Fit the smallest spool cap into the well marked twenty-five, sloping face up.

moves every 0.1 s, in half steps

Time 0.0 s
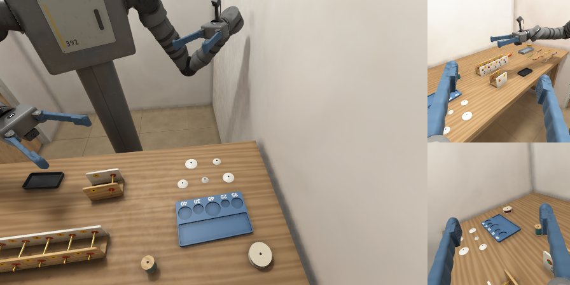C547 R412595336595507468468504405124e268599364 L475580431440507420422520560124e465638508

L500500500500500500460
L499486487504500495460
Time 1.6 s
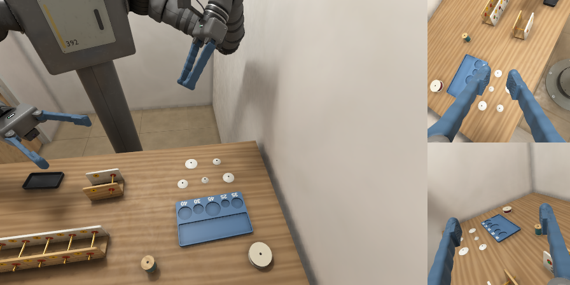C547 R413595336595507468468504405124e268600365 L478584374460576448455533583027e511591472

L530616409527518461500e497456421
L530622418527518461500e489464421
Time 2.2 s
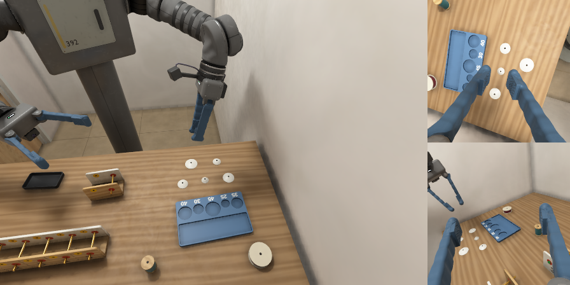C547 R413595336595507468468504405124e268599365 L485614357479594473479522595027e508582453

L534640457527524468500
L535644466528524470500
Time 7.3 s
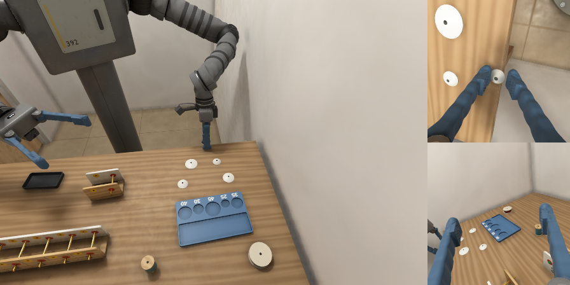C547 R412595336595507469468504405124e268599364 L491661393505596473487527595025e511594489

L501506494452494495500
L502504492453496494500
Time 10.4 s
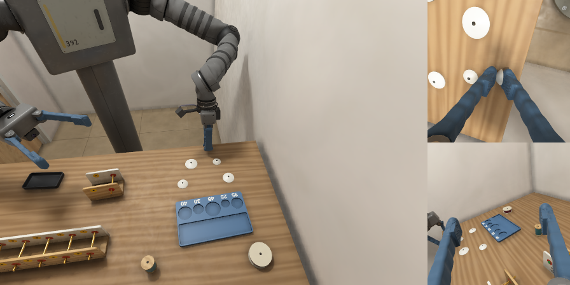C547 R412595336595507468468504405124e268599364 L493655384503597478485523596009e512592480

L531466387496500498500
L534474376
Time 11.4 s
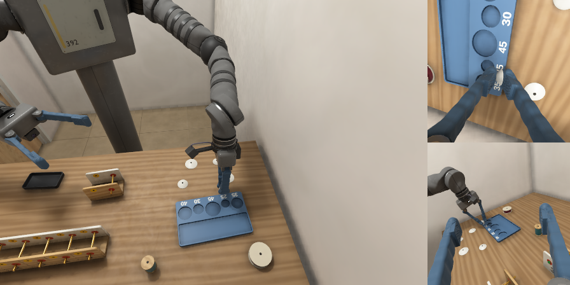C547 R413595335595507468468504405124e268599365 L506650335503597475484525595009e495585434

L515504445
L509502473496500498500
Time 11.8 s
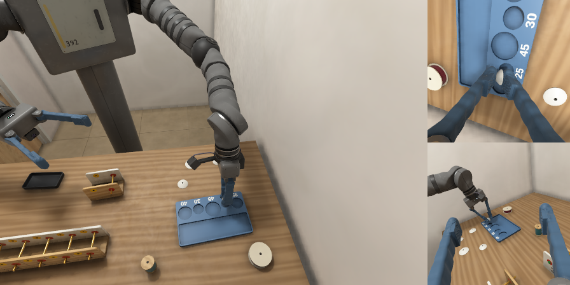C547 R413595336595507468468504405124e268599364 L508651328504596473484527595009e490584428

hold
hold
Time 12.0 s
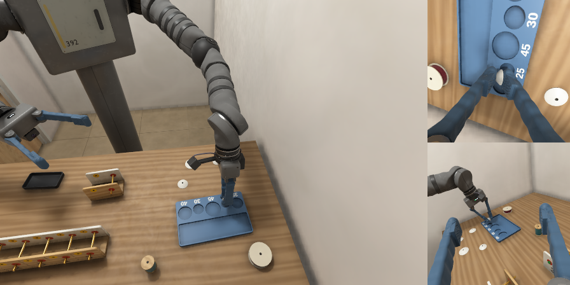C547 R412595336595507468468504405124e268599364 L508651328504596473485527595009e490584428

L500516500
L500530500
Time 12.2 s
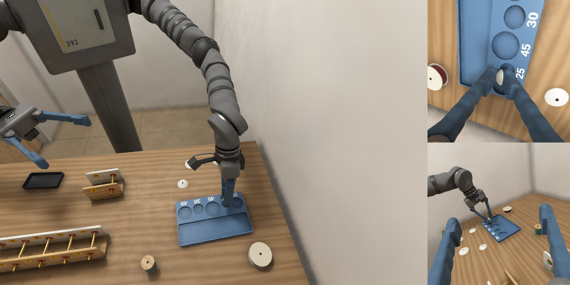C547 R412595336595507468468504405124e268599364 L508652328504596473485527595009e490584428

L498536501
L498532501500500500504
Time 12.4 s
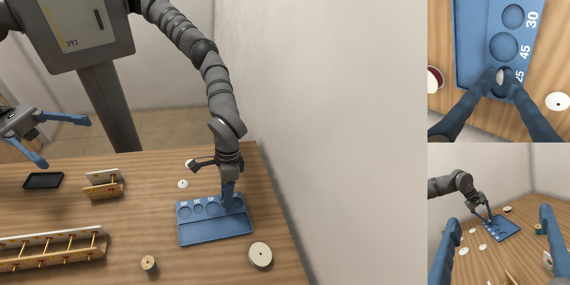C547 R412595335595507468468504405124e268599364 L508655328504596473485527595009e489585427

hold
hold
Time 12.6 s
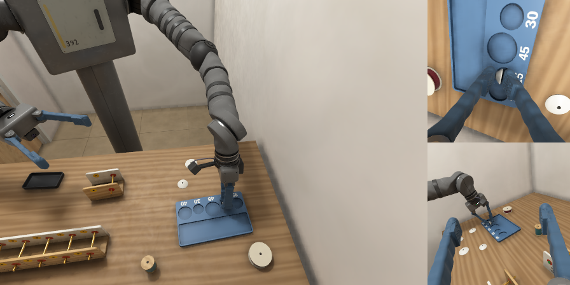C547 R412595336595507468468504405124e268599364 L508656328504596473485527595013e489586427

L500502504
L499500510
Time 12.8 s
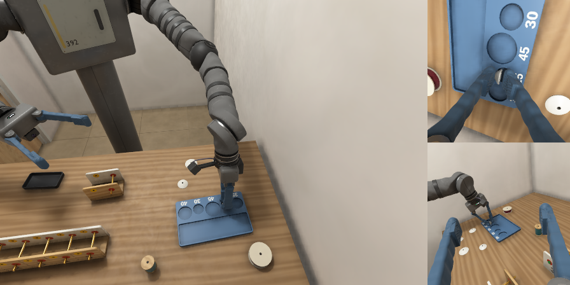C547 R412595336595507468468504405124e268599364 L508656328504596473485527595013e489586427

L499500517497500499500
L496500519492500498500e529528548
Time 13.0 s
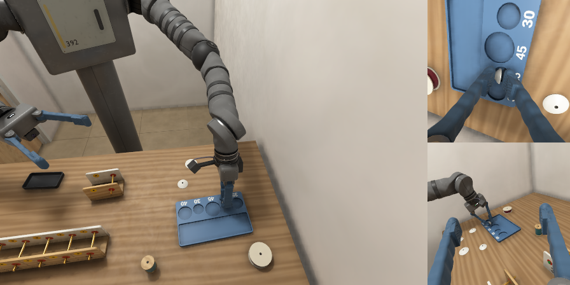C547 R412595336595507469468504405124e268599364 L508656329505596472485528595013e490587429

L497498521479500497500
L497496521471500495500
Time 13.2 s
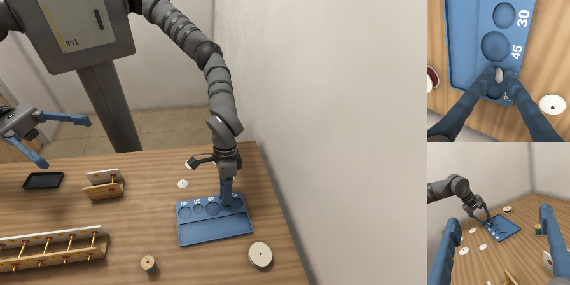C547 R412595336595507469468504405124e268599364 L508656331506594467485534593013e493590434

L498496518471500495500
L497496514477500498500
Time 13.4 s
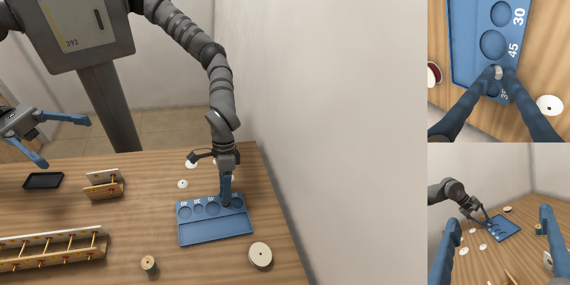C547 R412595336595507469468504405124e268599364 L508656333507591459485541590013e496594441

L497498507486500500500
hold
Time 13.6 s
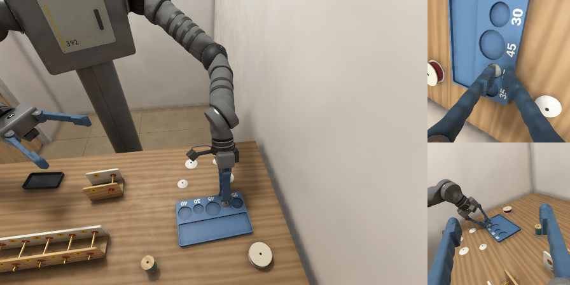C547 R412595336595507469468504405124e268599364 L507656333507589456485545588013e498596445

hold
hold
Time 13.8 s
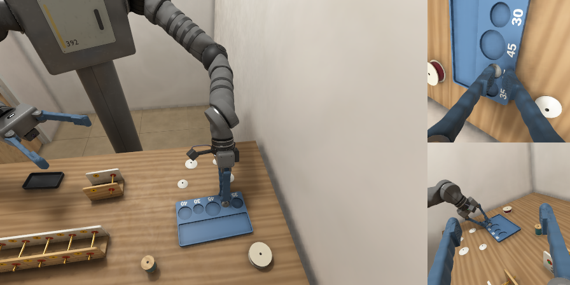C547 R412595336595507468468504405124e268599364 L507656333507589455485545588013e498597446

hold
L498478504500500500540
L497454509500500500540
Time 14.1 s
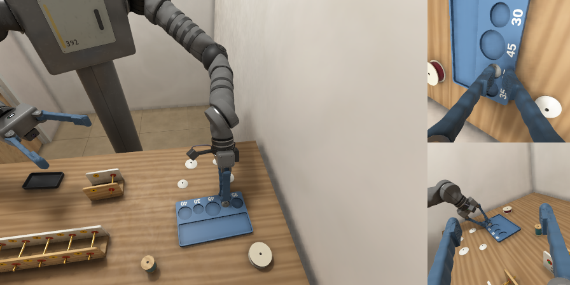C547 R412595336595507468468504405124e268599364 L507656333507589455485545588013e498596446

L491424520500500500540
L483408533500500500540
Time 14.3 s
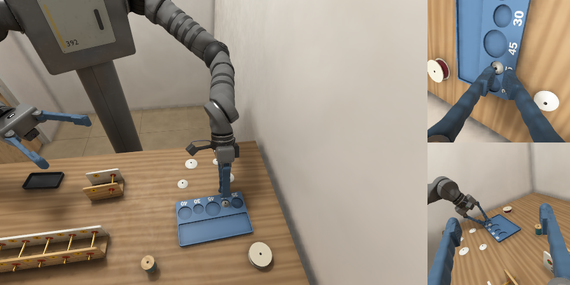C547 R412595336595507469468504405124e268599364 L507650334507589455485546588013e500594447

L474402548500500500540
L469406558500502500540e538466547
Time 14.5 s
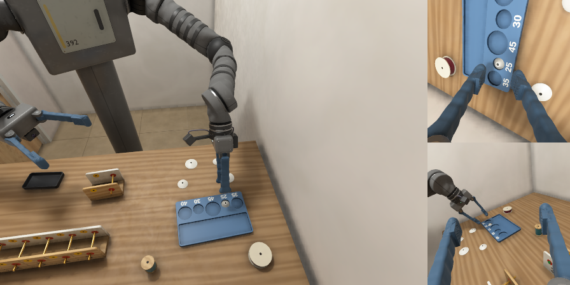C547 R412595336595507469468504405124e268599364 L505642338508589455486546588053e503591451

L469422558503502501517
L473442551
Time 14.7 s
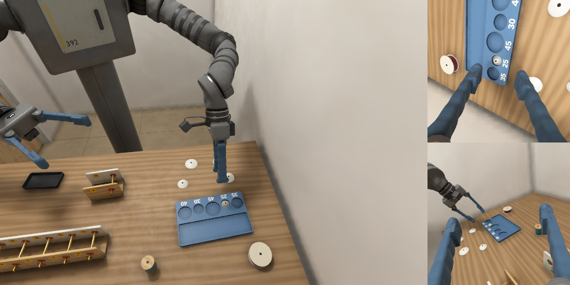C547 R412595336595507469468504405124e268599364 L502635343508589454486546588058e506589455

L483464533501500502500
hold
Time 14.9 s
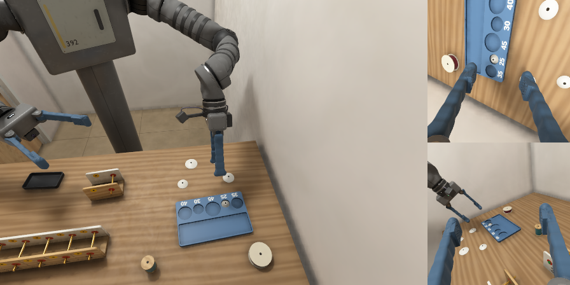C547 R412595336595507469468504405124e268599364 L501631346508589455486546588070e508587457

hold
hold
